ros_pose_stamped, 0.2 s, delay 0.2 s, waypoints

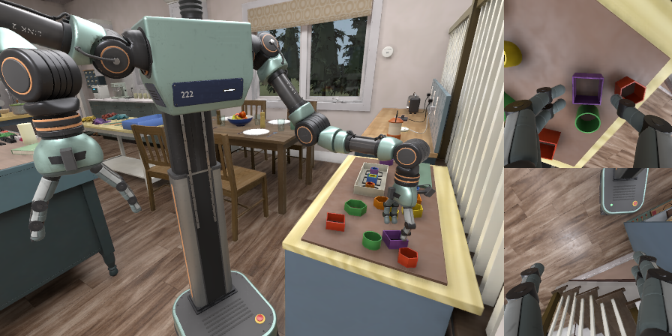R 364 -369 308, 0 0 -100, 0 100 0, 126, tips 0 -75 146, 12 74 147, -12 74 147. L 552 365 72, 0 0 -100, 79 -61 0, 66, tips 0 42 145, 12 -41 147, -12 -41 146. Base. Camera 849 -337 534, -78 51 -36, 56 83 -5
right_pose: {position: {x: 0.3642, y: -0.3694, z: 0.3081}, orientation: {x: 0.000, y: -1.000, z: -0.001, w: 0.001}}
right_gripper: {position: 0.1261}
right_thumb: {thumb_x: 0.0000, thumb_y: -0.0749, thumb_z: 0.1456}
right_index: {index_x: 0.0115, index_y: 0.0737, index_z: 0.1467}
right_middle: {middle_x: -0.0115, middle_y: 0.0737, middle_z: 0.1467}
left_pose: {position: {x: 0.5518, y: 0.3648, z: 0.0719}, orientation: {x: -0.898, y: -0.441, z: 0.002, w: 0.001}}
left_gripper: {position: 0.0660}
left_thumb: {thumb_x: 0.0000, thumb_y: 0.0422, thumb_z: 0.1451}
left_index: {index_x: 0.0115, index_y: -0.0410, index_z: 0.1465}
left_middle: {middle_x: -0.0115, middle_y: -0.0408, middle_z: 0.1463}
base: {forward: 0.0000, left: 0.0000, turn_left: 0.000}

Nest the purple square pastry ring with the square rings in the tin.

right_pose: {position: {x: 0.3630, y: -0.3685, z: 0.3089}, orientation: {x: 0.000, y: -1.000, z: -0.001, w: 0.001}}
right_index: {index_x: 0.0115, index_y: 0.0736, index_z: 0.1468}
right_middle: {middle_x: -0.0115, middle_y: 0.0736, middle_z: 0.1468}
left_pose: {position: {x: 0.5526, y: 0.3643, z: 0.0702}, orientation: {x: -0.898, y: -0.440, z: -0.001, w: 0.000}}
left_gripper: {position: 0.0662}
left_thumb: {thumb_x: 0.0000, thumb_y: 0.0418, thumb_z: 0.1450}
left_index: {index_x: 0.0115, index_y: -0.0413, index_z: 0.1465}
left_middle: {middle_x: -0.0115, middle_y: -0.0409, middle_z: 0.1463}
base: {forward: 0.0000, left: 0.0001, turn_left: 0.000}
